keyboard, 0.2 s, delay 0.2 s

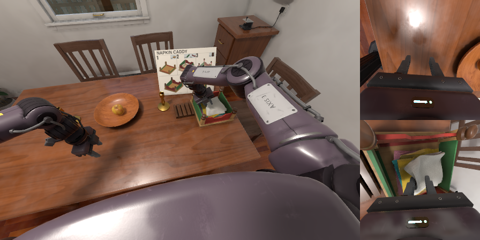R 190 599 529, 50 86 10, 84 -51 18, 26. L -387 550 201, -1 100 0, -21 -1 98, 50. Base. Head -12 56. Camera 667, 0 83 56, 100 0 0

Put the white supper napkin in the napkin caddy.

R> a4 r6
